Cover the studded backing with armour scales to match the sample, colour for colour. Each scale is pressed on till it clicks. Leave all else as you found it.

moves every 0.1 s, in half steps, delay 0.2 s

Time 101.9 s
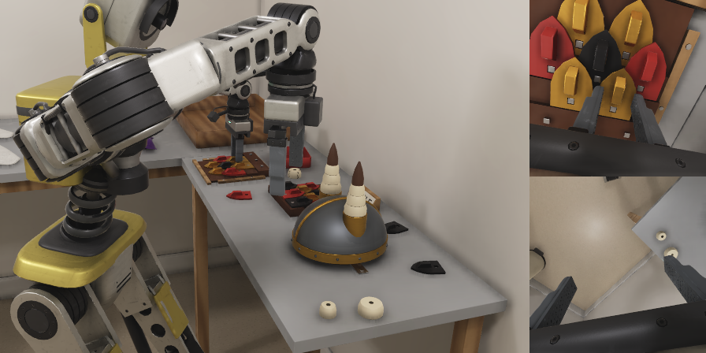C521 R511581458500600500525500597110e466539404 L481656685498600499466500594036e434578638

L530446466500496500500e488484497
L554454443
L572472428500496500500
L577488423500496500500
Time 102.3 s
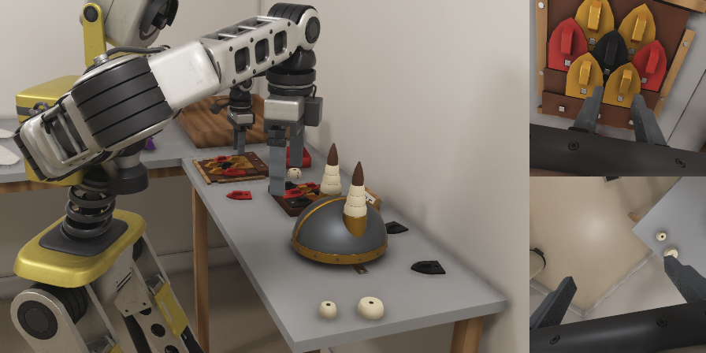C521 R511581458500600500525500597110e466539404 L484648682498600499466500594036e432575637

L577498421500494500500
L577500421e535506508
L577500421498496500500e547504511
L578500419498494498500e549498509
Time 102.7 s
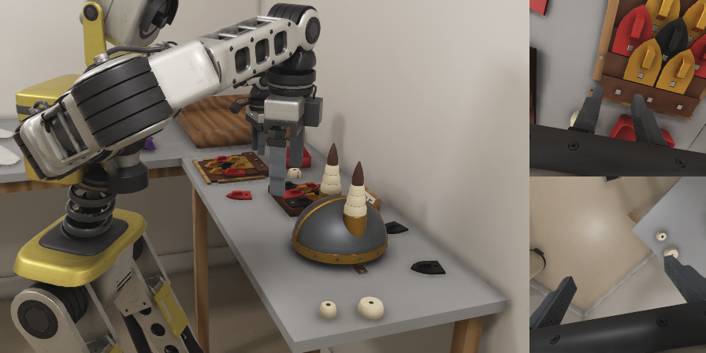C521 R511581458500600500525500597110e466538403 L500644666498600500462500593036e436573639

L578500419e560500507
L577500421500496498500e564494506
L577502421500496500500e571492504
L575502421500494500500e576496499
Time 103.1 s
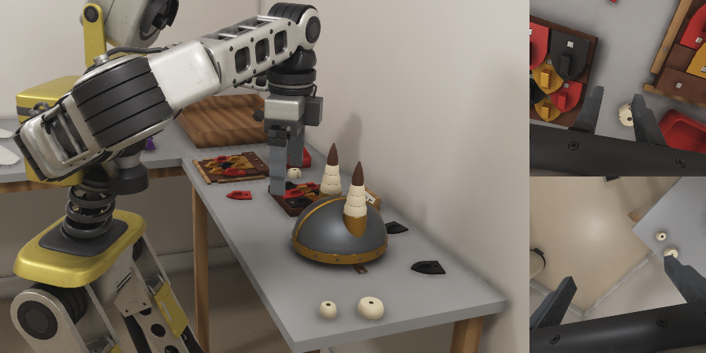C521 R511580458500600500525500597110e466538403 L516644649499600499459500591036e447574641

L577498421
L577500421500496498500
L577504421500496498500
L577504423500494500500
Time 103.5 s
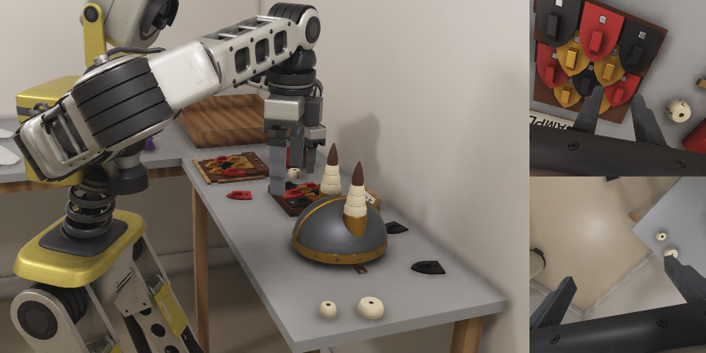C521 R511581458500600500525500597110e466539404 L533644632499600500456500590036e464572640

L577504421498494500500
L577504421498496498500
L577506421500496498500e588494456
L577506421500496498500e588494446
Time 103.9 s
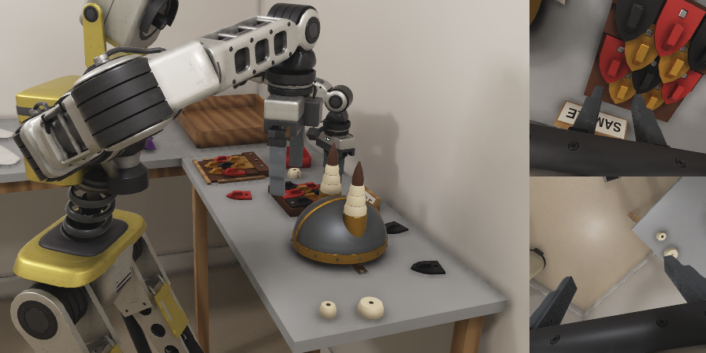C521 R511581458500600500525500597110e466539404 L550645615499600500453500588036e483570635

L577506421500496498500e588498438
L575508425500496500500e579500432
L569506430500496500500
L559506440500496498500
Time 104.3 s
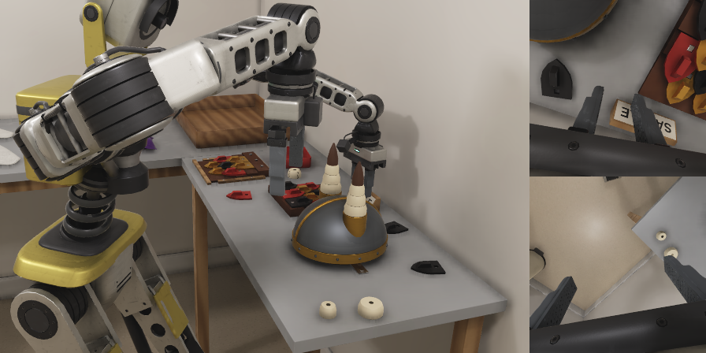C521 R511581458500600500525500597110e466539403 L566646598500600500450500587036e502569624

L545504455
L532504468
L516502483
hold
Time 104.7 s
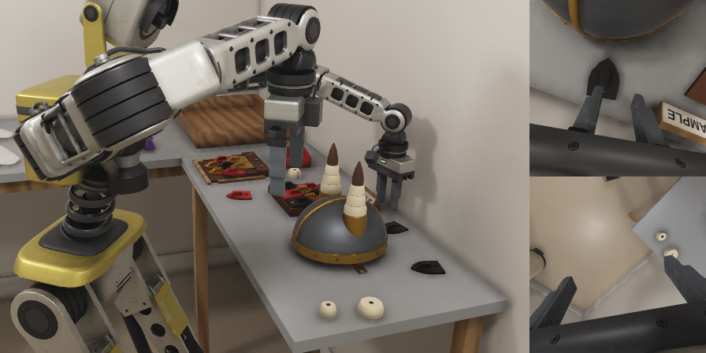C521 R511581458500600500525500597110e466539403 L579647585500600500448500585036e515571610

hold
hold
hold
hold
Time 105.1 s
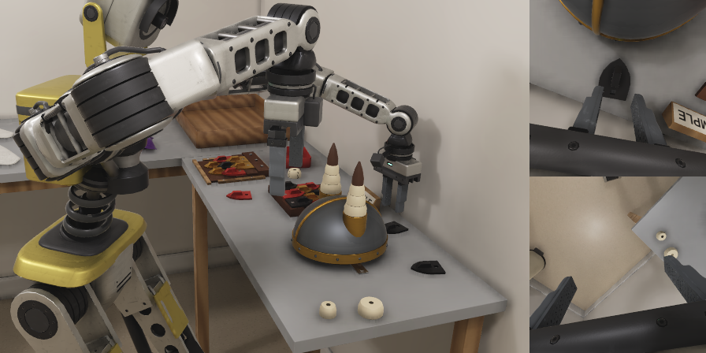C521 R511581458500600500525500597110e466539403 L581647582500600500448500585036e517571608

L500500502
hold
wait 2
L503522497500498500500
L506544493500496500500
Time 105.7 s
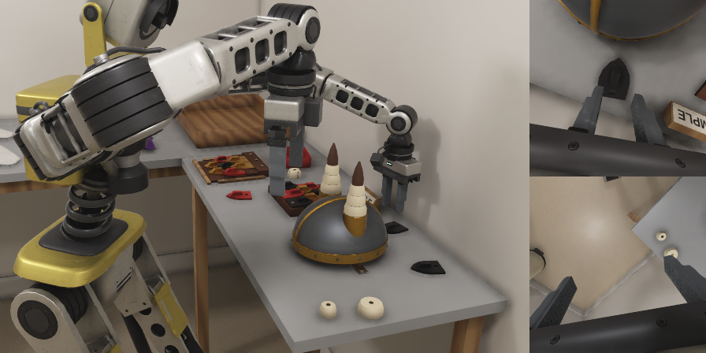C521 R511581458500600500525500597110e466539403 L581647583500600500448500585036e516571608

L503552495
L500546498
L500534500
L500522500
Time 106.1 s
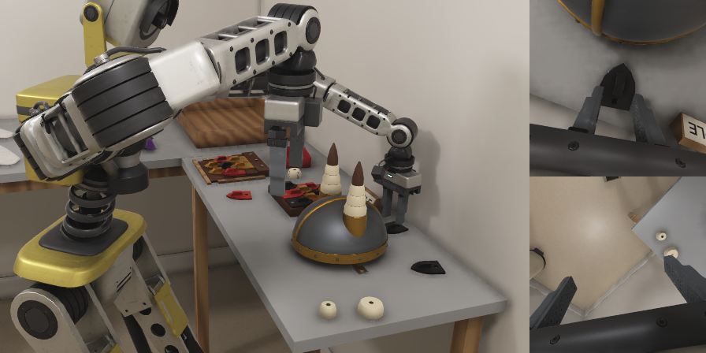C521 R511581458500600500525500597110e466539403 L582656582500600500446500584036e518575605

L500510500
hold
hold
L500500500500500500464
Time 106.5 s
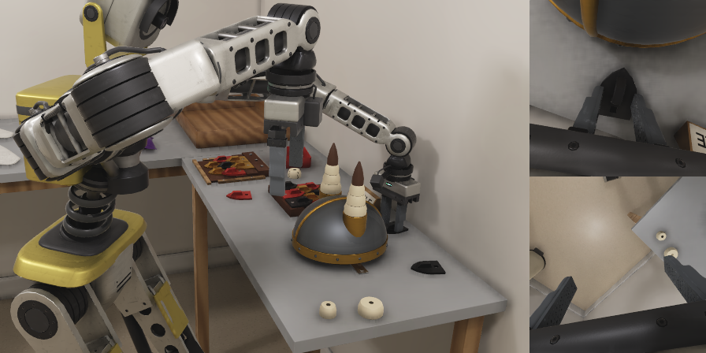C521 R511581458500600500525500597110e466539403 L581660582500600500446500584036e518578604

hold
hold
hold
hold
hold
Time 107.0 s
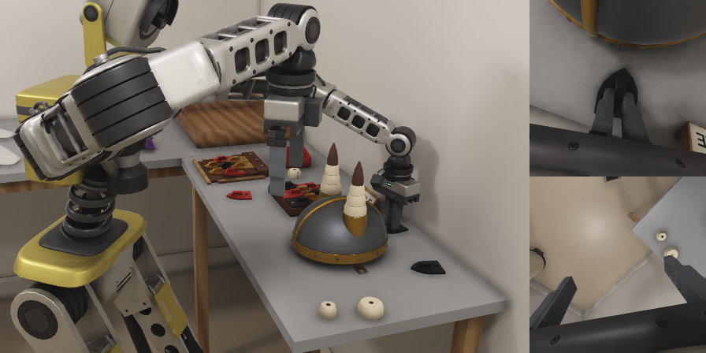C521 R511581458500600500525500597110e466539403 L581660582500600500446500584011e518578604

L500476500
L497450503e495468515
L481430518500502500500
L463430537
L444450557500504502500
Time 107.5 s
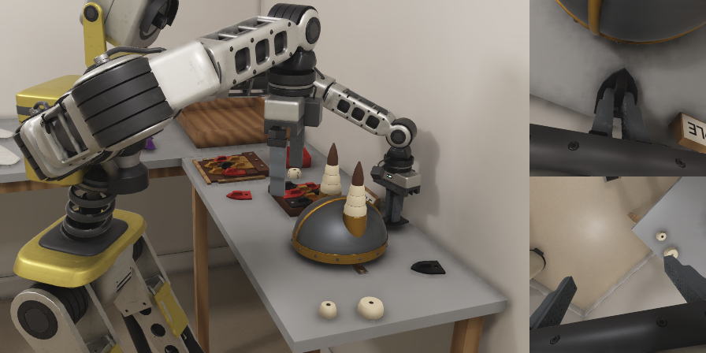C521 R511581458500600500525500597110e466539403 L581653582501600500447500585011e518575606

L433474569500506502500
L427492576500506502500
L425498575500506502500
L425500575500506502500
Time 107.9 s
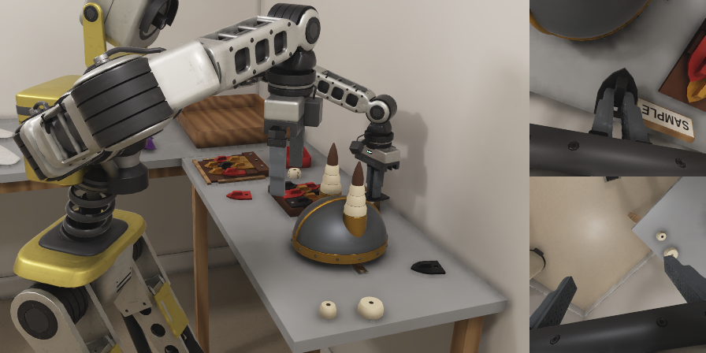C521 R511581458500600500525500597110e466539403 L569644595500600500450500586011e506569620

L425500575500504500500
L425500575500504500500
L425500575500506502500
L425500575500506502500
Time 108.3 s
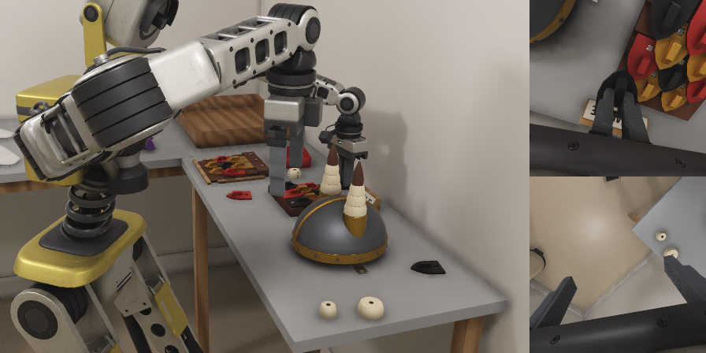C521 R511581458500600500525500597110e466539403 L553644611500600500453500588011e489570633

L425502575500506502500
L425502575500506502500e414512515
L425500575e413516511
L425500575500504500500e419512506
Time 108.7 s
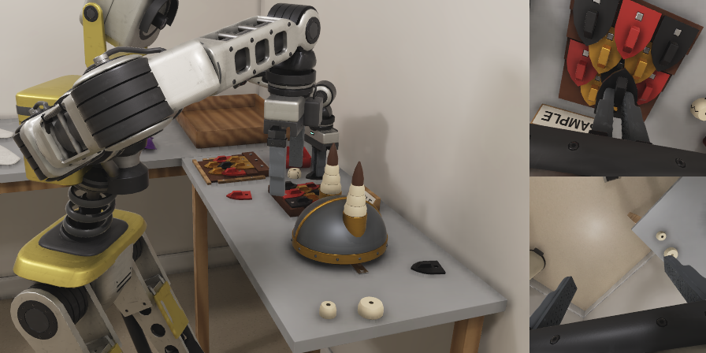C521 R511581458500600500525500597110e466539403 L536644628499600499457500590011e470571639

L427500576500506500500e424506501
L427500576500506502500e433510497
L425500575500506502500
L425502575502506500500
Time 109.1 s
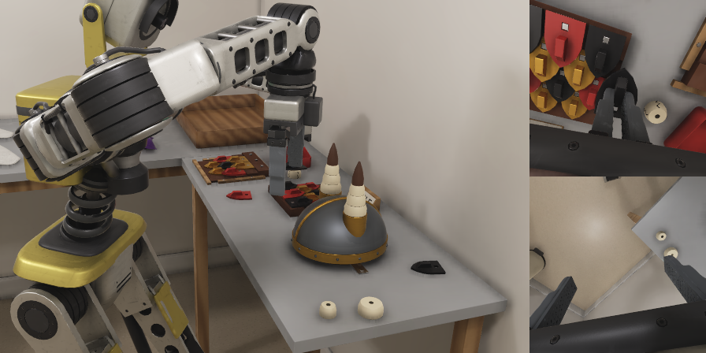C521 R511581458500600500525500597110e466539404 L521644644499600499461501592011e452573641

L427502576502504500500
L433508571500504502500
L441514560500504502500
L455524545502504500500e482510496
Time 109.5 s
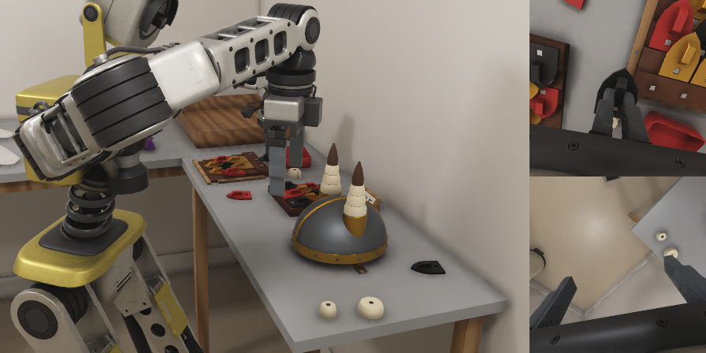C521 R511581458500600500525500597110e466539403 L505644660499600499464500593011e439574639

L471530530
L486528515
L494520507
hold
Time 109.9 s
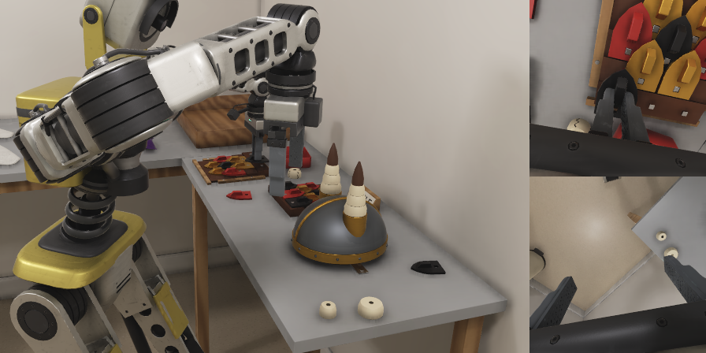C521 R511581458500600500525500597110e466539404 L496649669498600499466500594011e435575638

L500502500
L500500498
hold
hold
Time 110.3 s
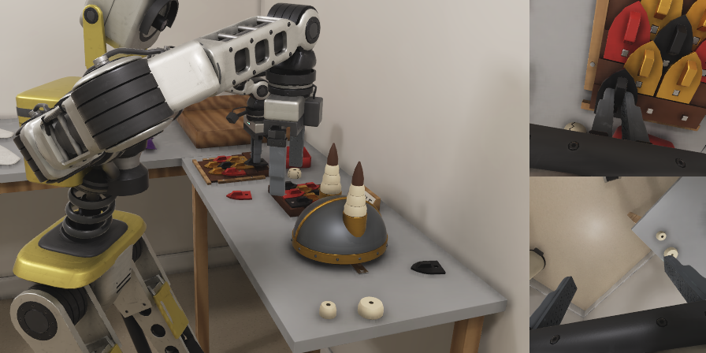C521 R511581458500600500525500597110e466539404 L496651669498600500466500594011e435576638

hold
L500506498
L501512496498502500500
L501514496
L500514498500500500500
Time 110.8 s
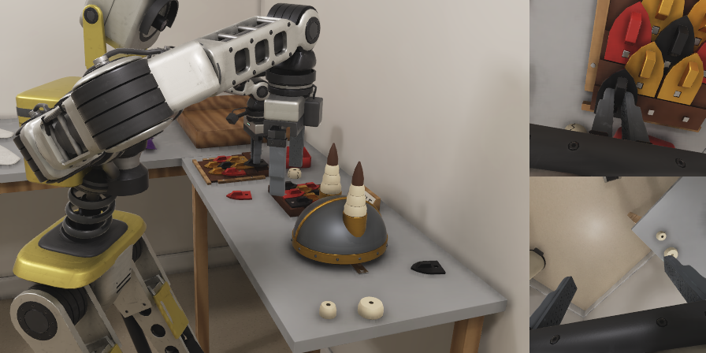C521 R511581458500600500525500597110e466539404 L496652669498600499466500594011e435576638

L498516500
L498520500
L496528499
L494534499
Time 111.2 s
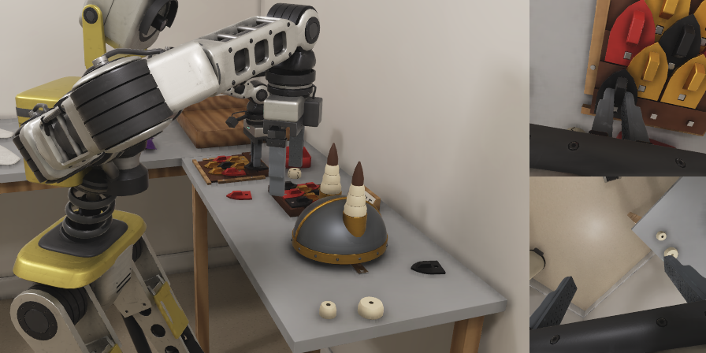C521 R511581458500600500525500597110e466539404 L496654669499600500466500594011e435576638

L494534499
L494534499
hold
hold
L498516500
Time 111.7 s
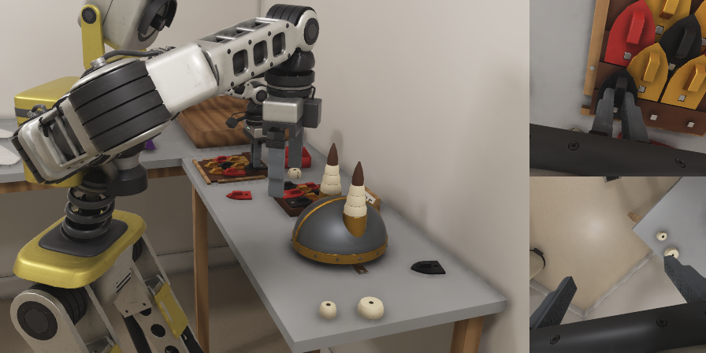C521 R511581458500600500525500597110e466539404 L496655669499600500466500594011e436576638

L500502500498500502525
L500498498
hold
hold
hold
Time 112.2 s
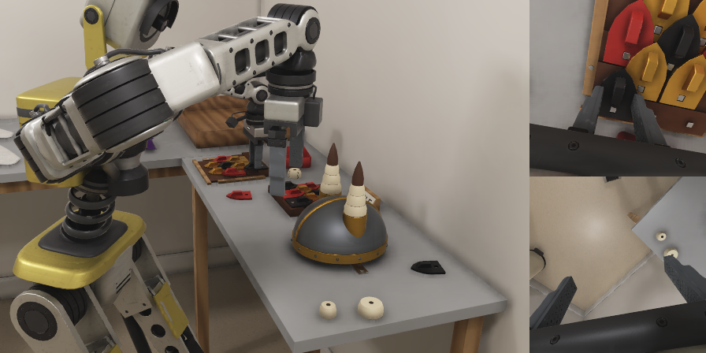C521 R511581458500600500525500597110e466539404 L496655669499600499466500594036e436576638

hold
L500478498500502500500
L498456491500504500500e486492497
L490452463500508500500e467492491
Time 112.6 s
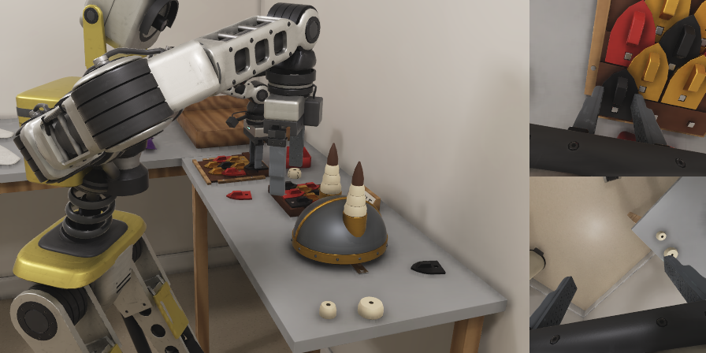C521 R511581458500600500525500597110e466539404 L496654668498600499467500594036e436576638

L484464433500510500500e454490485
L479484413500512500500e453492483
L479500405500512500500e453498481
L477508402500512500500
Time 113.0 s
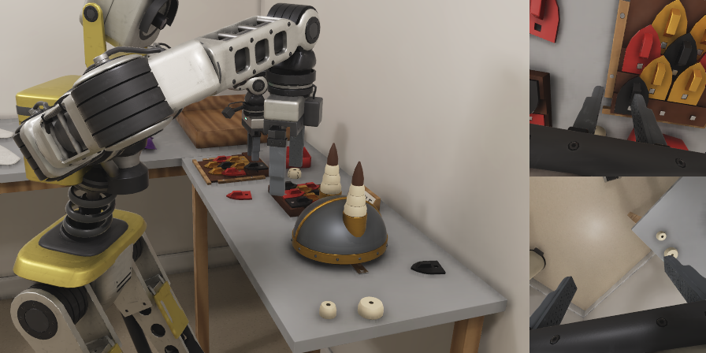C521 R511581458500600500525500597110e466539404 L494645658499600500472500596036e429574637

L479510403500512498500
L479510411498512498500
L482506424498510500500e480500489
L486504444498508500500e488506491
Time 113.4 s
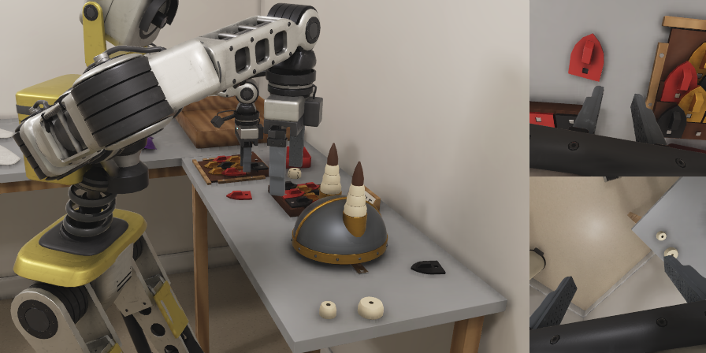C521 R511581458500600500525500597110e466538403 L489647638499600501481499598036e421572633

L493504459498506500500
L497504479
hold
L500500500500500500500
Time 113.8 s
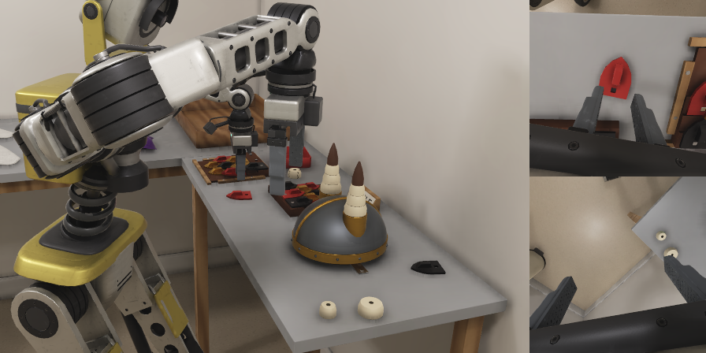C521 R511581458500600500525500597110e466538403 L486647627500600500487500599036e417572631

hold
L500502502
L498522502e511488507
L498542502e520482511
L498550500
L500546500
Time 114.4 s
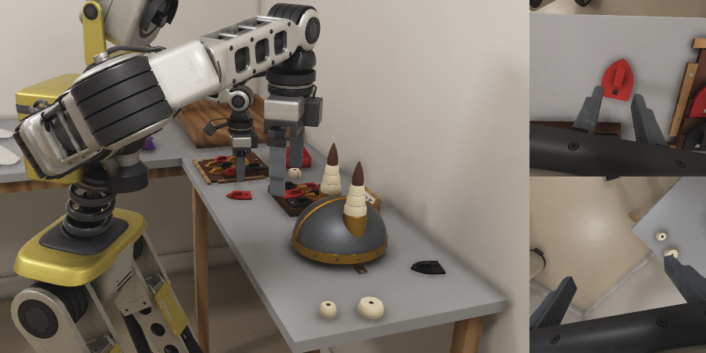C521 R511581458500600500525500597110e466539403 L486649627500600500487500599036e418571631

L500534500
L500520500
L500510500
hold
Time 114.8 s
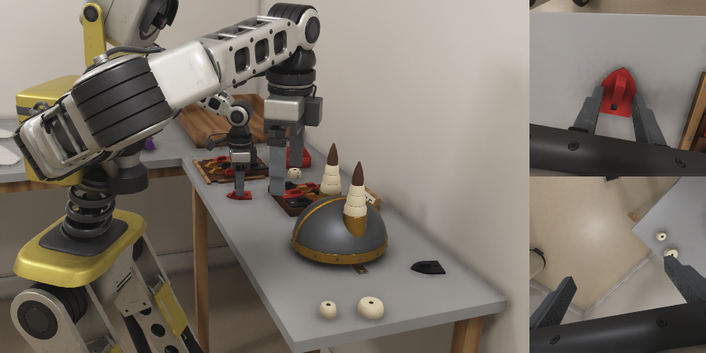C521 R511581458500600500525500597110e466539403 L486659627500600500487500599036e422571634

hold
L500498498500500500464
hold
L500500500
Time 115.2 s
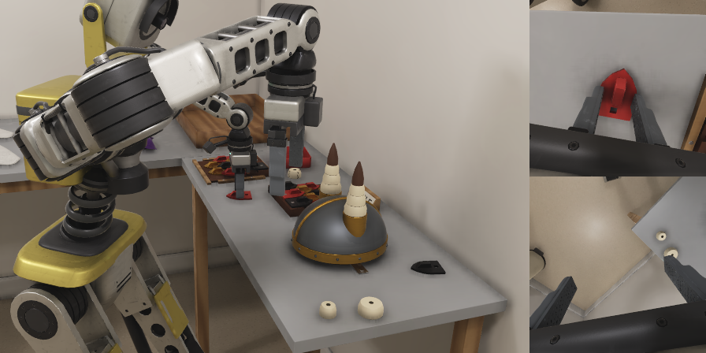C521 R511581458500600500525500597110e466539403 L486660627500600500487500599036e422571634

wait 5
L500502500
hold
hold
L500476500
L499448504e479486491
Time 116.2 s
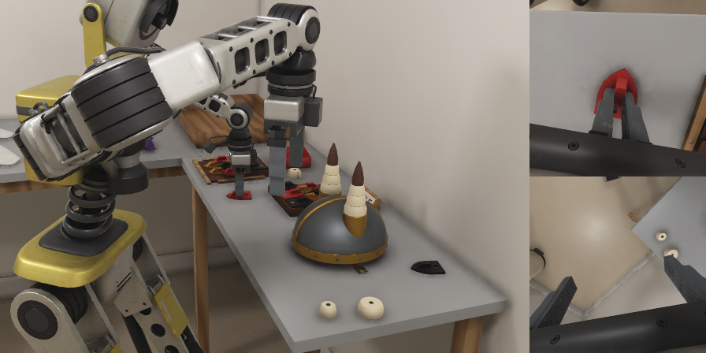C521 R511581458500600500525500597110e466539403 L486660626500600500487500599011e422571634

L501428523502496500500e476486488
Re500496502 L503426548500492500500e480486489
L507450577500490500500e495490497
L510480601500490502500e513502507
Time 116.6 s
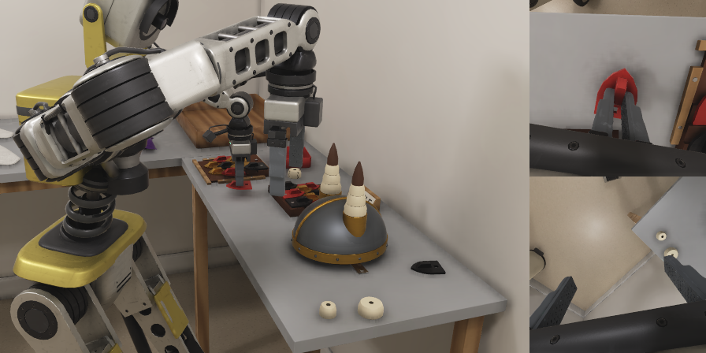C521 R511581458500600500525500597110e466539403 L486650628500600500486500599011e419569632

L512496611500490502500e526508514
L512502611500488500500e533510516
L512500611502488500500e537508517
L510500611502490500500e543510518
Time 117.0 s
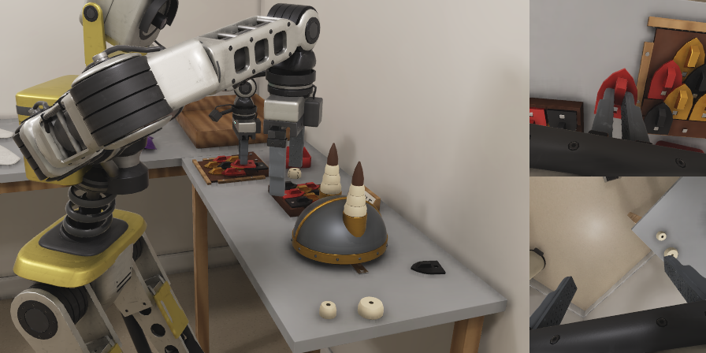C521 R511581458500600500525500597110e466538404 L488644648499600499478501598011e421569633

L509506603502490500500
L508512590502490502500
L506524565
L503534542502496500500
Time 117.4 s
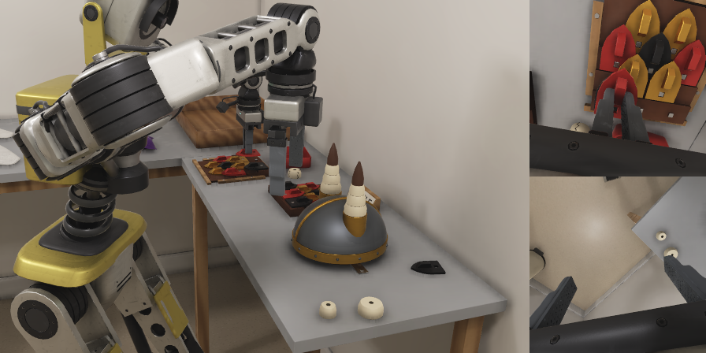C521 R511581458500600500525500597110e466538403 L490644671499600499470501595011e430571637

L501532521
L500522508
hold
L500504498
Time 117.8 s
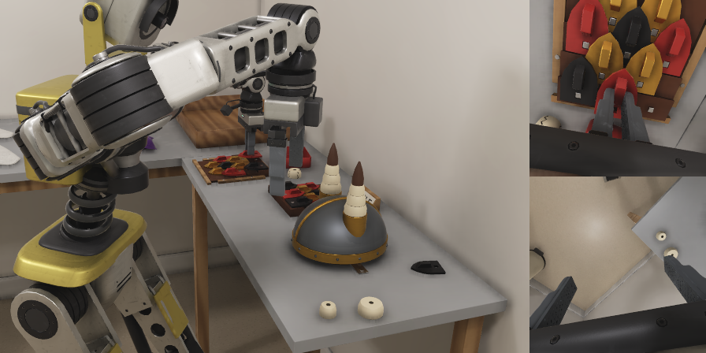C521 R511581458500600500525500597110e466538403 L491650681498600499467500594011e438573639

hold
L500500500
L500500500
L500506500
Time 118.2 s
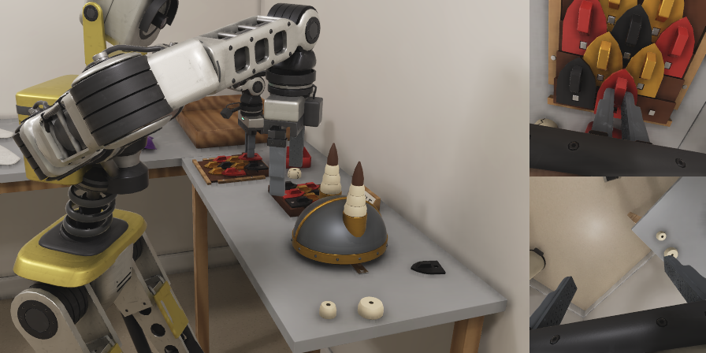C521 R511581458500600500525500597110e466538404 L491651681498600500467500594011e438574639

L500512500
L502514500
L500514498
L498516498
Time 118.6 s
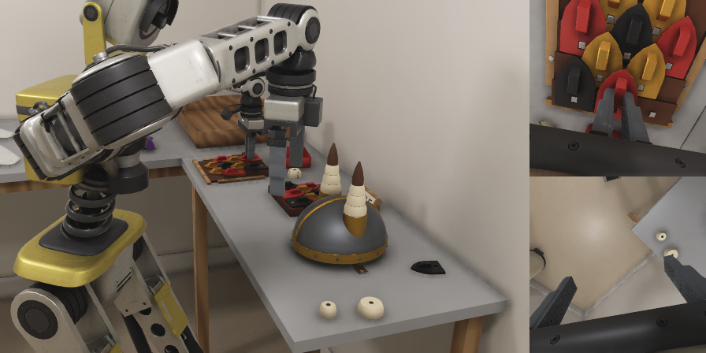C521 R511581458500600500525500597110e466538404 L491653681498600500467500594011e438574639

L497520497498500502500
L497526497497500503500
L495534497
L495534497
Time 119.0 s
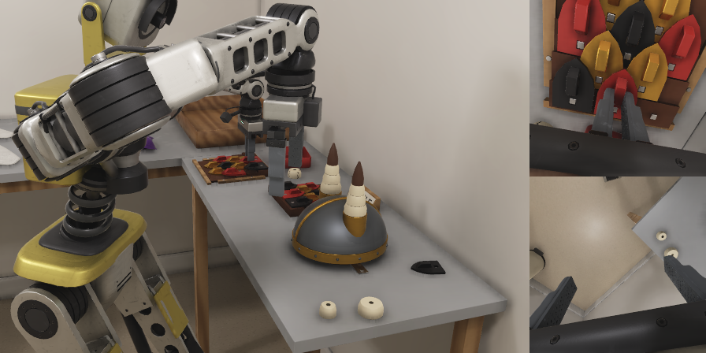C521 R511581458500600500525500597110e466538404 L491654681500600500466500594011e439574639

hold
hold
L497516497
L498502498498500502525
L500498498
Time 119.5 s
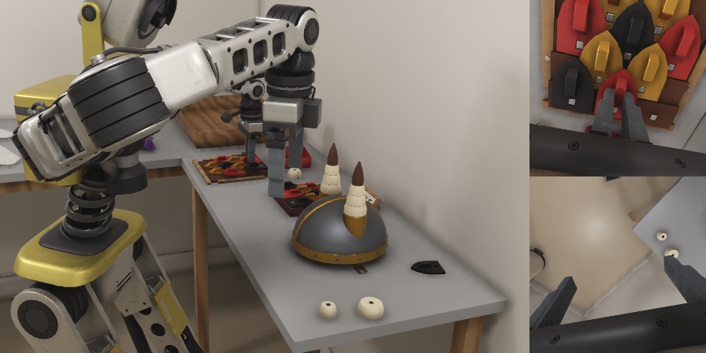C521 R511581457500600500525500597110e466538403 L491654681499600500466499594011e440575639

hold
L500498498
hold
hold
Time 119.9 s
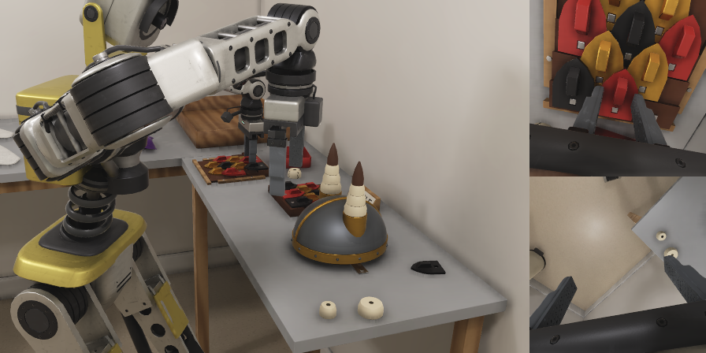C521 R511581458500600500525500597110e466538404 L491654681498600500467500594036e439574639

hold
L498480500
L497464495
L494458482e471494493
L490462471500500498500e458492488
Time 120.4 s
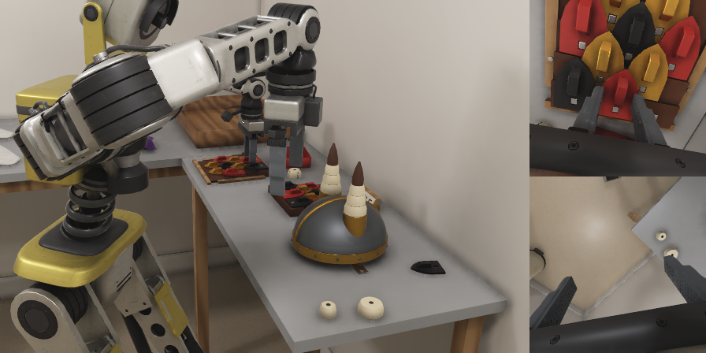C521 R511581458500600500525500597110e466538404 L491653681498600499466500594036e439574639

L488472471
L489482475500500498500
L495492485
hold
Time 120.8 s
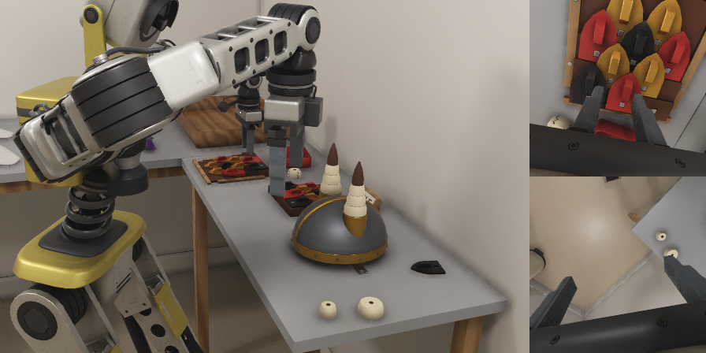C521 R511581458500600500525500597110e466539404 L489645676499600500466500594036e432571637

hold
hold
B500500495
B500500481
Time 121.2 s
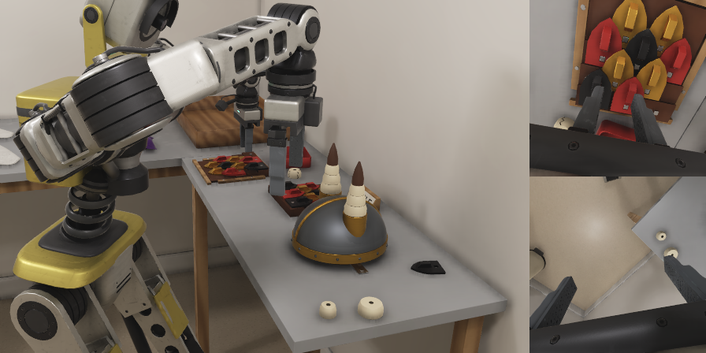C521 R511581458500600500525500597110e466539404 L489644674500600500466500594036e430571637

L502500498 B500500463
R498500498 B500500449
L502500498 B500500444
B500500450
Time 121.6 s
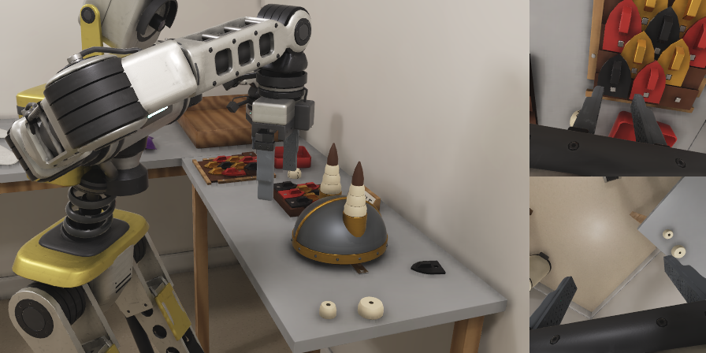C521 R507581452500600500532500595110e460539402 L500644669500600500474500596036e436571637

B500500464
B500500483
R502500500 L498500502
hold
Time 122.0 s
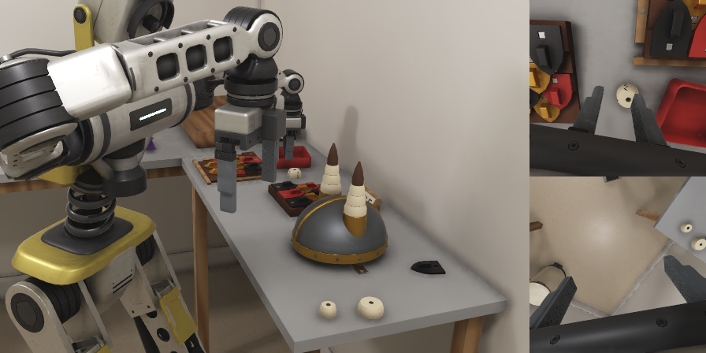C521 R498581442500600500544500590110e443539398 L520644658500600500486500599036e454571634

hold
L500500500
hold
R500500502
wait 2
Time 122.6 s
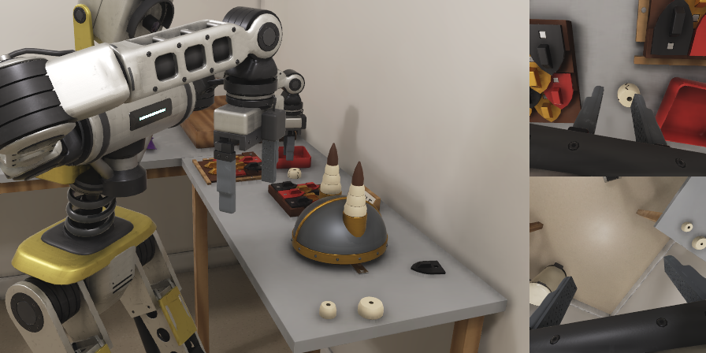C521 R498581442500600500544500590110e442539398 L520644659500600500486500599036e454571634

hold
L515500481
L534500459
L551498436
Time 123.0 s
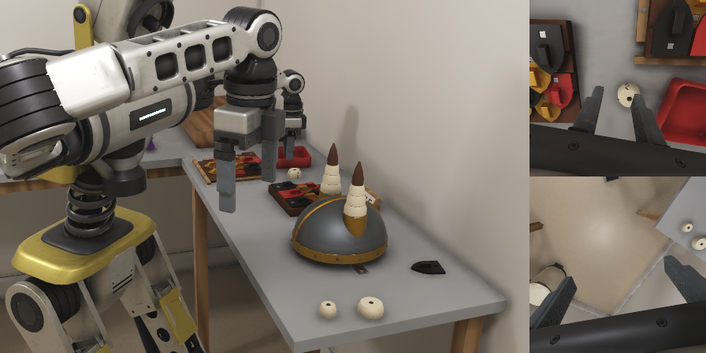C521 R498581443500600500544500590110e442539398 L520644658500600500486500599036e454571634

L562498424
L568498417
L569498415e558506499
L567498415e560506497
